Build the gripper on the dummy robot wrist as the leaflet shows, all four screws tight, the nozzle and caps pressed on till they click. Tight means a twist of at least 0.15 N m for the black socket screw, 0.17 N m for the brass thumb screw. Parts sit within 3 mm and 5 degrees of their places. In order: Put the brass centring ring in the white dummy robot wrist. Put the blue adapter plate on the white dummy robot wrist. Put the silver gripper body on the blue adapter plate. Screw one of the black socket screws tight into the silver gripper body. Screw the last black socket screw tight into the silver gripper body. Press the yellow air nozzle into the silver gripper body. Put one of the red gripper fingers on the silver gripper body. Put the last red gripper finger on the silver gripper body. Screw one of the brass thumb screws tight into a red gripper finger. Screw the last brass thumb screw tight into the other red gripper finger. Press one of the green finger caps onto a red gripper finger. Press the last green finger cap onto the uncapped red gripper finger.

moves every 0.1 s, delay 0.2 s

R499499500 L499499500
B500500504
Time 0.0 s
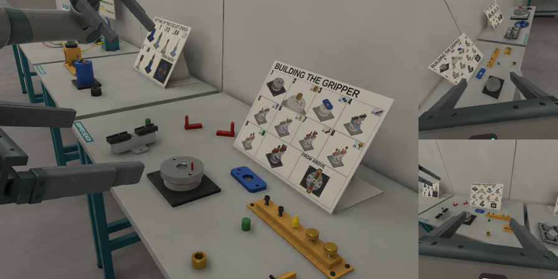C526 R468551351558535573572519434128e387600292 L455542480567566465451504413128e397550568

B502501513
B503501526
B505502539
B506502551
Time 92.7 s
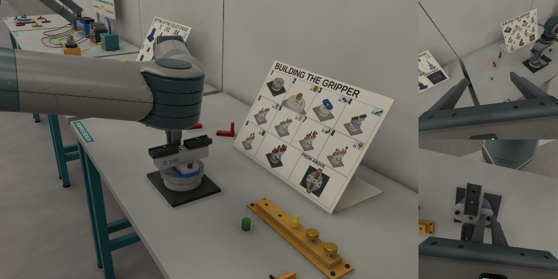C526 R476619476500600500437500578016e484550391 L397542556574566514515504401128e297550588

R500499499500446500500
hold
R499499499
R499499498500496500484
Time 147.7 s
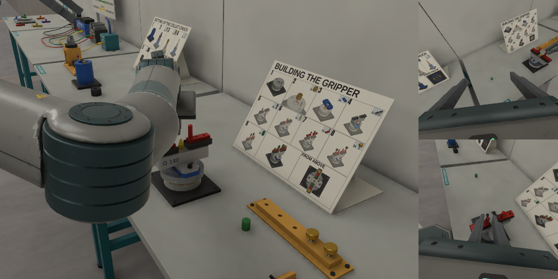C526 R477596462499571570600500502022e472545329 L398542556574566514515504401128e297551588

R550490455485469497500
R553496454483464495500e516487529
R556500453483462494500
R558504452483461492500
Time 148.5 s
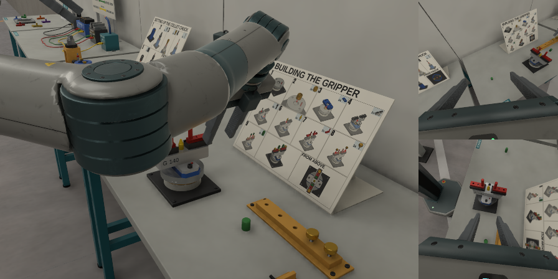C526 R507591435473589538580499560048e477537339 L398542556574566514516504401128e297551588

R566525452487460481500
R566528453489460480500e507498525
R567532455491460479500
R562536459494465481500
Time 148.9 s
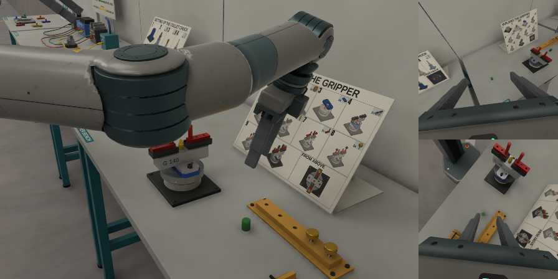C526 R527597420477596514548498588048e481536351 L398542556574566514516504401128e297551588

R555540464496471483500
R541538473498480488500
R526533483498488492500
R514522491
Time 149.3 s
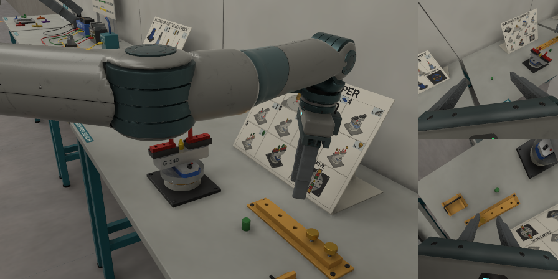C526 R546607408493600502510499599048e482537356 L398542556574566514516504401128e297551588

R505513496499498497500
R501505498
hold
hold
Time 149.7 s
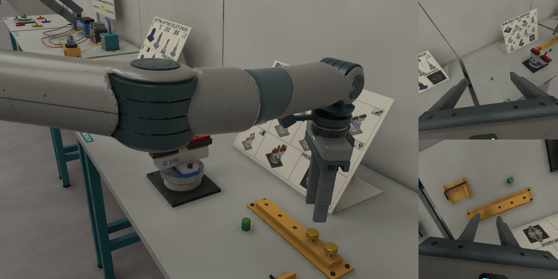C526 R553616403499600500499500600048e482541357 L398542556574566514516504401128e297551588

R500503500
R500508500500500500494
R500517500
R499525500
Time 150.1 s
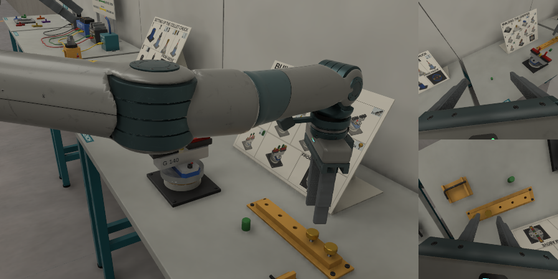C526 R553616403500600500499500600048e482541356 L398542556574566514515504401128e297551588

R499530500
R499530500500500499500
R499524500
R499518499
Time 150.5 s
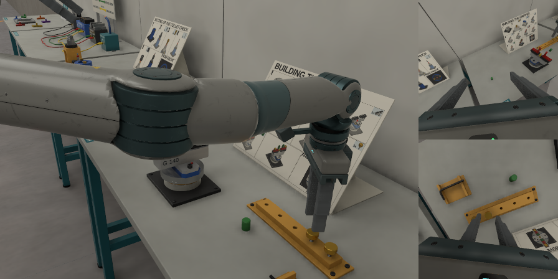C526 R554623403500600500499500600042e482545358 L398542556574566514515504401128e297551588

hold
hold
hold
R499499499500500500460
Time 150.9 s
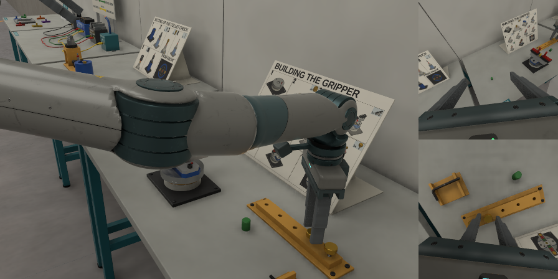C526 R554630403500600500499500600042e482548358 L398542556574566514515504401128e297551588

R499499499500500500460
R499499499500500500463
R499499500
hold
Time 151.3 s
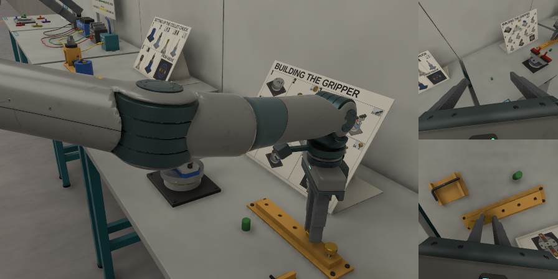C526 R554630403500600500499500600024e482548358 L398542556574566514515504401128e297551588

hold
R499494500
R499486500
R498468500
R496451503500498500500
R489436512500493500500
